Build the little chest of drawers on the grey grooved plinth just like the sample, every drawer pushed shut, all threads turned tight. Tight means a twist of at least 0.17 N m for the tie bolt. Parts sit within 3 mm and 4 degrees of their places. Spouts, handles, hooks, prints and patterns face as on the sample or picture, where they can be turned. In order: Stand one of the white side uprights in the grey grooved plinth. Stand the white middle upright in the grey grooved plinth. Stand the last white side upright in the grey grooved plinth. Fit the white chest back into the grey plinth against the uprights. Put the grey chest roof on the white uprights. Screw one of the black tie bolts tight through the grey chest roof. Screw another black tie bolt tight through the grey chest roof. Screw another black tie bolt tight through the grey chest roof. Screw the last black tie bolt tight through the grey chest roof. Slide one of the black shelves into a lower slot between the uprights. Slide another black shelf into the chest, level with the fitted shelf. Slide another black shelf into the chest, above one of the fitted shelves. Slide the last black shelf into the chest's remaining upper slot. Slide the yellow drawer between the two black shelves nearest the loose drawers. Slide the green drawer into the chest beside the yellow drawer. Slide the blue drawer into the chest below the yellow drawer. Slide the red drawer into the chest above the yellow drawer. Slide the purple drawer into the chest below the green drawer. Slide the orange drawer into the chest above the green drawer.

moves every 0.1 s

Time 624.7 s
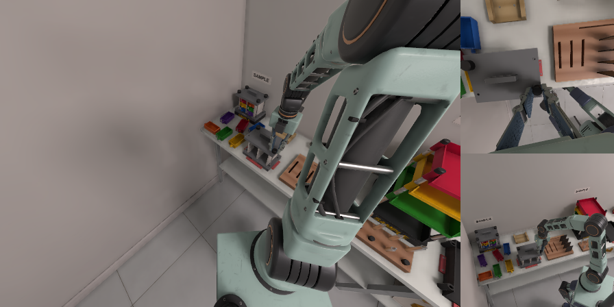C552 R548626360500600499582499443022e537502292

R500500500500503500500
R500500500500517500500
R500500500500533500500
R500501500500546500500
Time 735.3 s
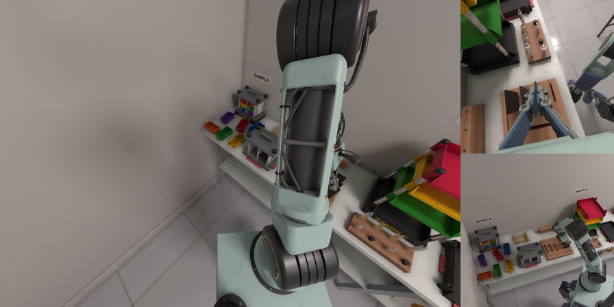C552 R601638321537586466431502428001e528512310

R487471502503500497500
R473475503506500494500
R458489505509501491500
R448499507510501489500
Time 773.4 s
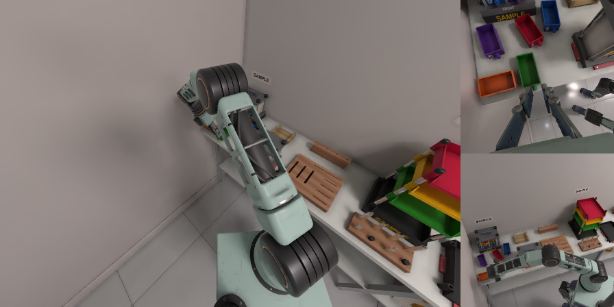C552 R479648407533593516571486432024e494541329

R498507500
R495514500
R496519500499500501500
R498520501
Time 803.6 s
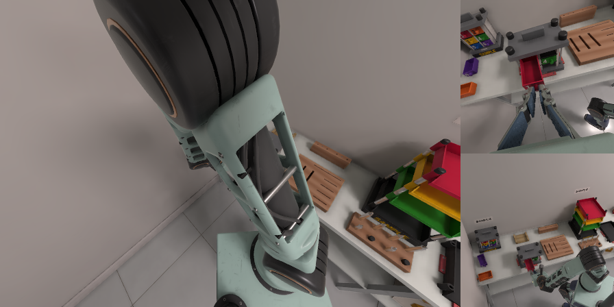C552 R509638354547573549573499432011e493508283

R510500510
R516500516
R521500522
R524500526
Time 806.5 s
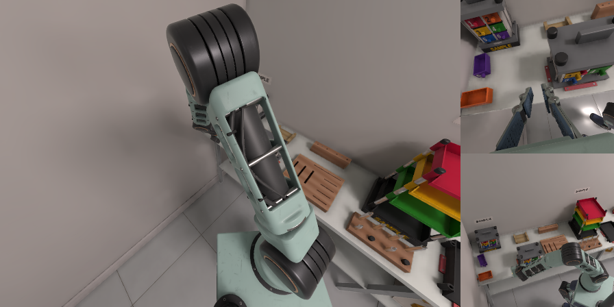C552 R502643390540581543577496436024e494518305

R483510548497498503500
R485509548497498503500
R486507549498498502500
R487506550498498502500
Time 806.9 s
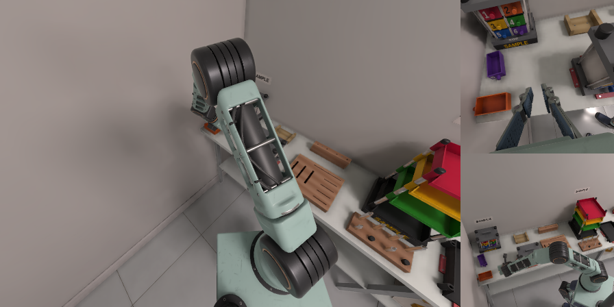C552 R495647411536584539578495438024e496529320

R487506549498498502500
R487505549498498502500
R486503548498498502500
R486502546499498501500
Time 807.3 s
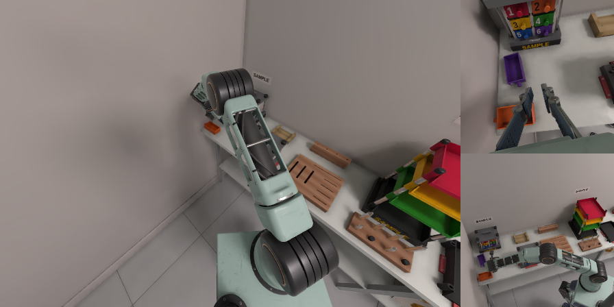C552 R489649432533587536579495439024e498545334

R487502540499498501500
R489501529499498501500
R493500517
R497499508501499501500
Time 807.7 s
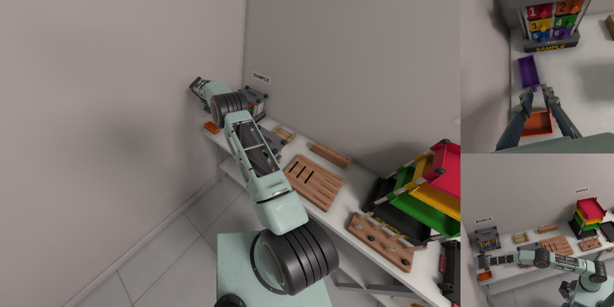C552 R486649443532588535581494441024e498563341

hold
R500499501
hold
hold
hold
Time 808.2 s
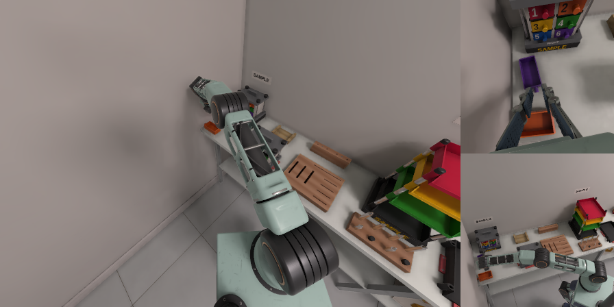C552 R485649443531588535581495441024e498563341

R497506500
R495513500500500501500
R495520500
R497520501
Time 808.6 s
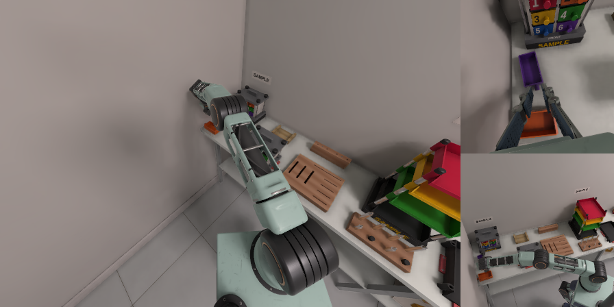C552 R484654443530589535581496441024e498566342

R500517502
R501511503
R502506501
hold
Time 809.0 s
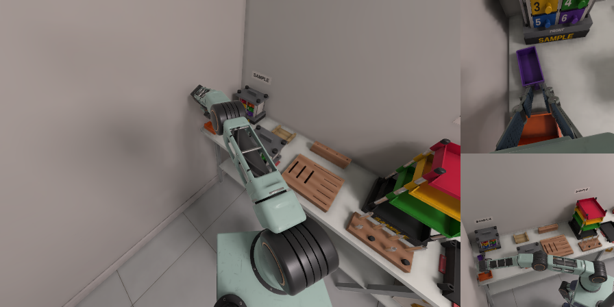C552 R484659444530589535581496441024e497570343

hold
hold
R500500501500501500476
hold
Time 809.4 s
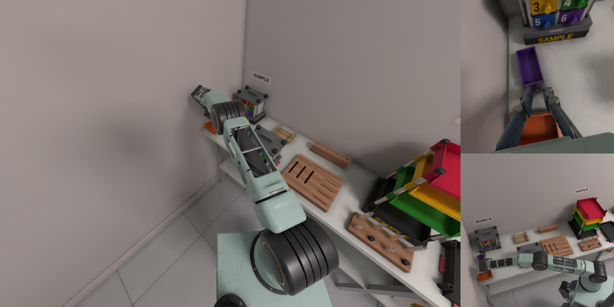C552 R484659444531589535581496441022e497571343

R499500500500500500500
hold
hold
hold
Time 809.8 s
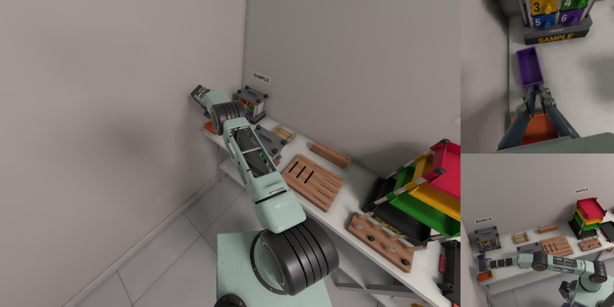C552 R484659444530589535581496441011e497571343

R501499500
R501493498
R501485495
R502479486
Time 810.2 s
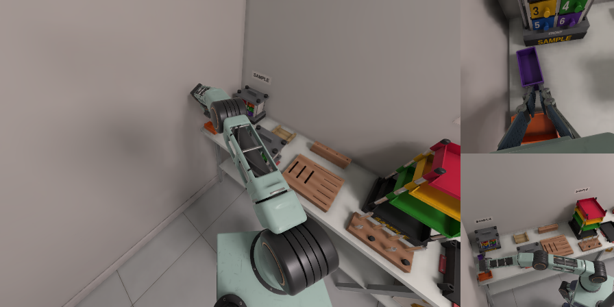C552 R484656443530588535581496441011e497567342

R503478475500501500500
R505480463
R505484454499502500500
R504490449
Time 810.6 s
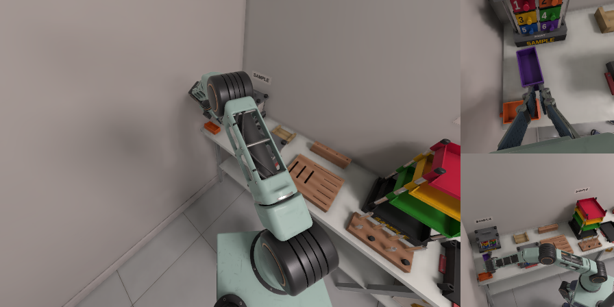C552 R486648428530588536580497440011e498544333

R504493448499502499500
R504496447499502499500
R503498446
R503500446499502500500
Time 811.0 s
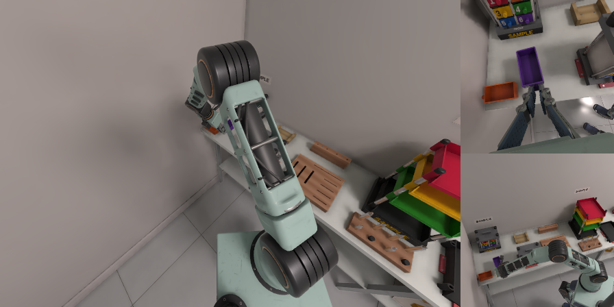C552 R488645405531588535579496439011e498528320

R503501447e494477471
R503503447499502499500
R504504447499503499500
R506506448
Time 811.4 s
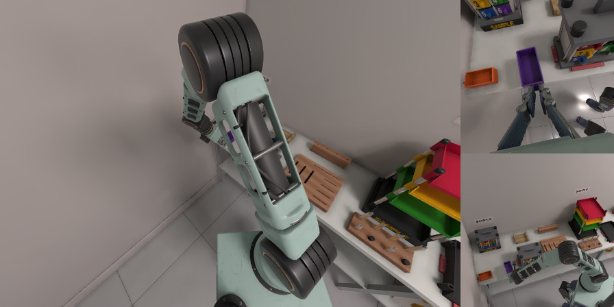C552 R489646382533588534577496436011e495519308

R509507448499502500500
R511508449499502500500
R515508451499503499500
R519508453499503499500
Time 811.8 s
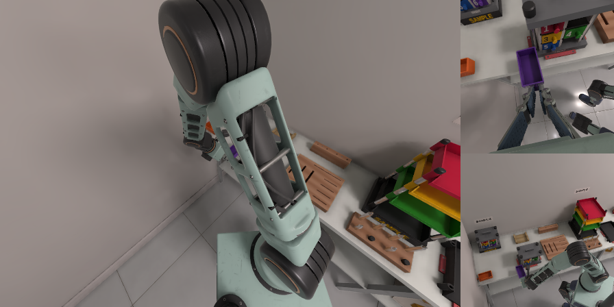C552 R494649360534588533575496434011e495513297

R523509455
R529508459499502500500
R533508464499503500500
R533506475
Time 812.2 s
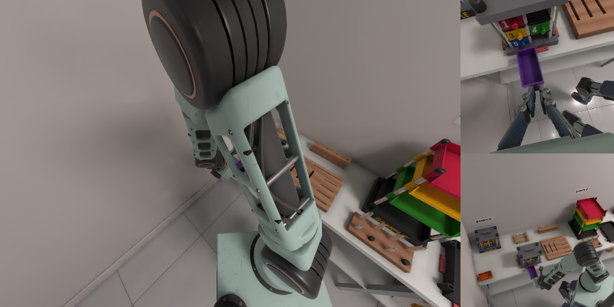C552 R506652342535588531573496432011e496509290

R531505486500502499500
R524503496
R516502502
R507501503
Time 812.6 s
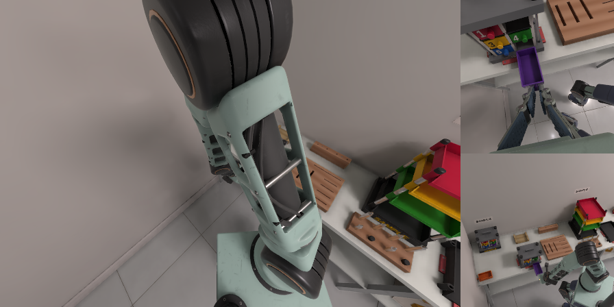C552 R517654339535588531572495431011e496509290

R502500501
hold
hold
hold
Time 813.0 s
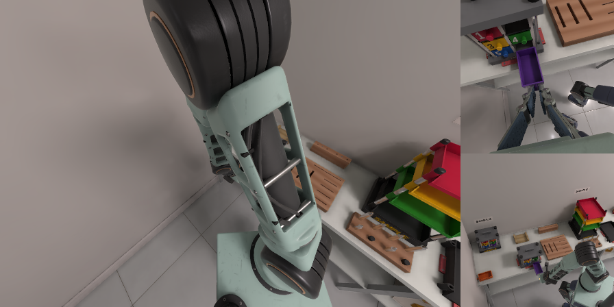C552 R517654339536588531572495431011e496509290

R503498504500499500500
R506496508
R507497510501499501500e501499500
R507499509e498501501
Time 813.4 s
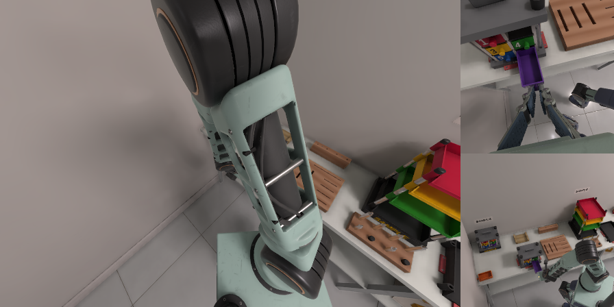C552 R519653342534588532573496432011e497508290

R508500508e499502503
R511500511e501502506
R517500517e502503509
R522500522
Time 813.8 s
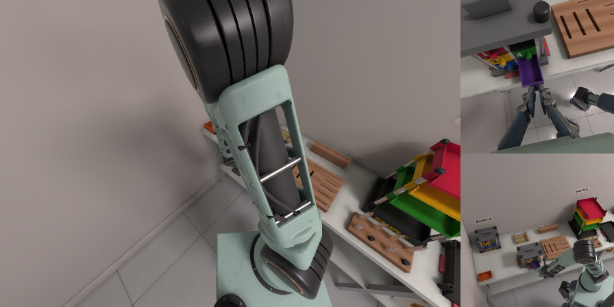C552 R525653348534588532573496432011e498509293

R524500525500500499500
R524499525
R519499520
R515499515
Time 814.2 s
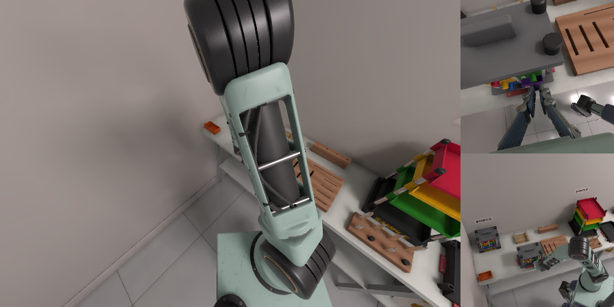C552 R534654358535588531573496432011e501511300

R510499510
R508499507
R504499504
hold
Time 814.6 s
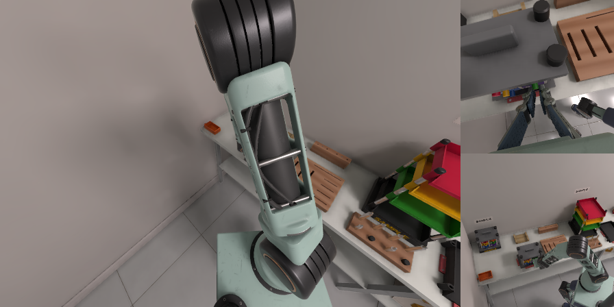C552 R537653360534588531573496432011e502512302

hold
R502499501500500500513
hold
hold
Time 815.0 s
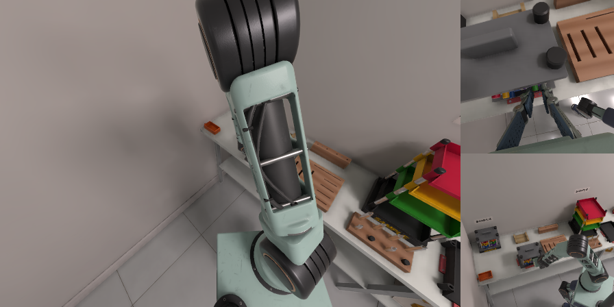C552 R537653360534589531573496432024e503512302

R500500500
hold
hold
R495498495500500499493
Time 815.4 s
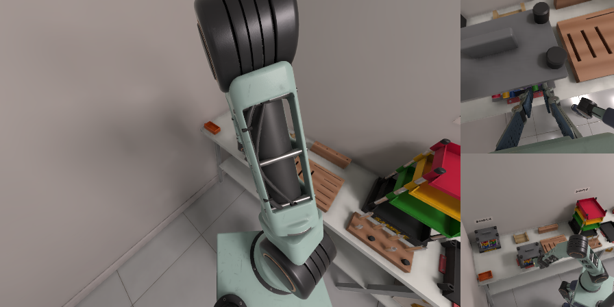C552 R537653360535588531573496432024e503512302

R489496489
R484495487500501501497
R483495491500503501500
R481496503498508502500
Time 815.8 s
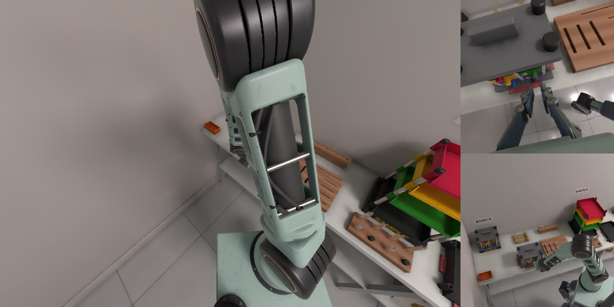C552 R530651356535588530571496429019e503509298

R476497515496514504500
R470496526495519508500
R464496532494523510500
R460495536495525510500
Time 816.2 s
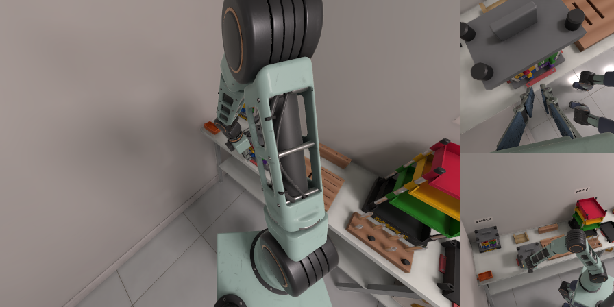C552 R516649368532594513547496412019e509512306

R460496538496525511500
R461497538497524511500
R463497540499523511500
R464498542500523510500
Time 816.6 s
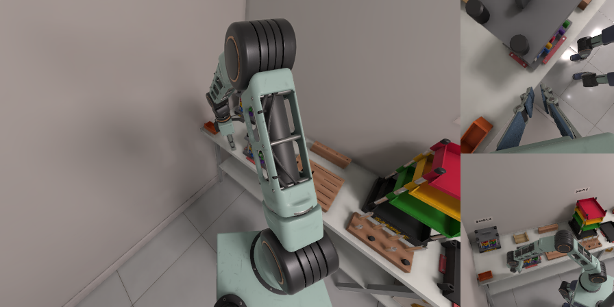C552 R500647385520598499513497401019e510522319

R465498543501523510500
R465499544502523510500
R466499544503523510500
R466500544504523510500
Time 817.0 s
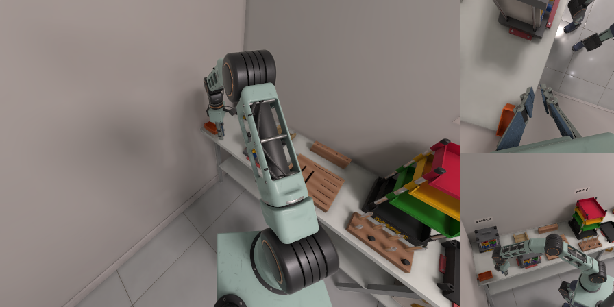C552 R485647403505600496479497402019e508535331

R466500545505524510500
R467501544505524510500
R468501543506524510500
R472502539507521508500
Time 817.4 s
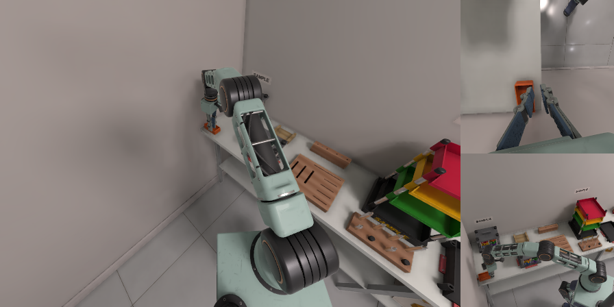C552 R470647422491600503446498416019e505551339

R477501531507517506500
R483501522505513504500
R490500514503508503500
R496501507
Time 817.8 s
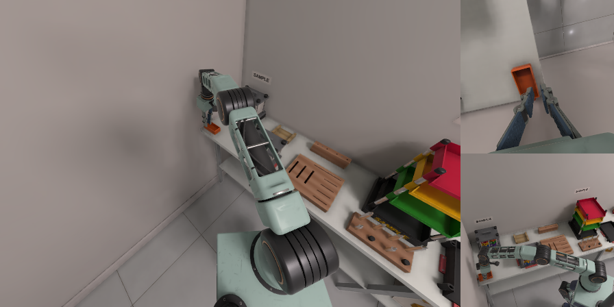C552 R465648430487599510433499426019e502560342

R499500503502501501500
hold
hold
R500499500
